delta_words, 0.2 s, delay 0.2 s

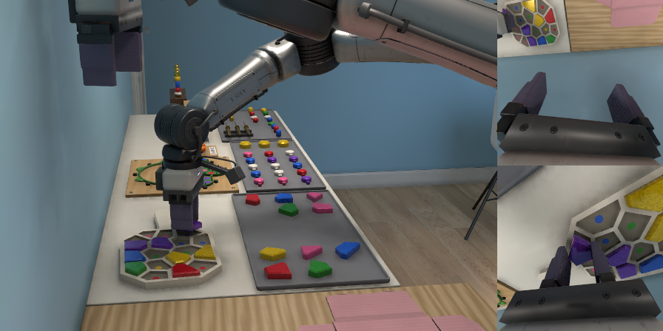R -117 454 1099, 0 100 0, -14 0 -99, 33. L -170 134 819, 0 100 0, -14 0 -99, 94. Base. Camera 1345, 0 31 95, 100 0 0

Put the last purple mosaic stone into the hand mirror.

R left 1 down 13 tipaway 0 close 8 L right 0 B500500500
